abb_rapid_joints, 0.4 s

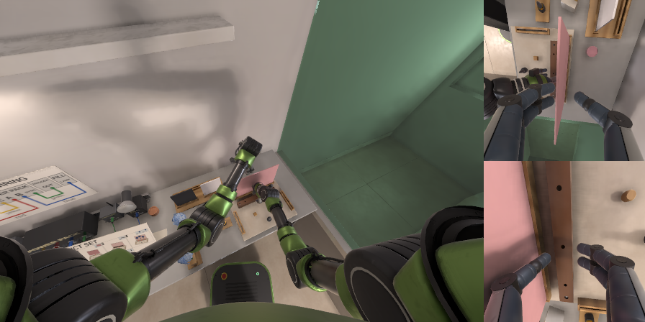R joints -8 2 72 23 -28 149, 546 -129 862, 14 5 -99, -91 -39 -15, 40, tips 0 -29 145, 12 27 147, -12 27 147. L joints -32 29 77 -26 -82 -130, 606 -62 1097, -7 -7 -100, 94 33 -9, 29, tips 0 24 146, 12 -22 146, -12 -22 146. Torso joints 834. Base. Camera 109 -5 1831, 60 -4 -80, -6 -100 0
T_ROB_R: MoveAbsJ [-8.3,2.3,72.0,23.1,-28.5,149.1], vmax, fine, tool0;
T_ROB_R: g_MoveTo 39.7;
T_ROB_R: Set_thumb [0.0,-29.4,145.3];
T_ROB_R: Set_index [11.5,27.4,147.0];
T_ROB_R: Set_middle [-11.5,27.4,147.0];
T_ROB_L: MoveAbsJ [-31.6,29.1,77.3,-25.5,-82.1,-129.8], vmax, fine, tool0;
T_ROB_L: g_MoveTo 28.7;
T_ROB_L: Set_thumb [0.0,23.5,145.5];
T_ROB_L: Set_index [11.5,-22.4,146.2];
T_ROB_L: Set_middle [-11.5,-22.1,146.3];
Set_torso [833.7];
Set_base [0.0,0.0,0.0];

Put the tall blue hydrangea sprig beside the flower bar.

T_ROB_R: MoveAbsJ [-10.9,-5.8,85.9,39.5,-31.0,125.1], vmax, fine, tool0;
T_ROB_R: g_MoveTo 39.6;
T_ROB_R: Set_thumb [0.0,-29.5,145.3];
T_ROB_R: Set_index [11.5,26.7,146.9];
T_ROB_R: Set_middle [-11.5,26.7,146.9];
T_ROB_L: MoveAbsJ [-31.3,27.9,79.3,-25.6,-82.2,-130.2], vmax, fine, tool0;
T_ROB_L: g_MoveTo 28.8;
T_ROB_L: Set_thumb [0.0,23.6,145.5];
T_ROB_L: Set_index [11.5,-22.6,146.1];
T_ROB_L: Set_middle [-11.5,-22.2,146.2];
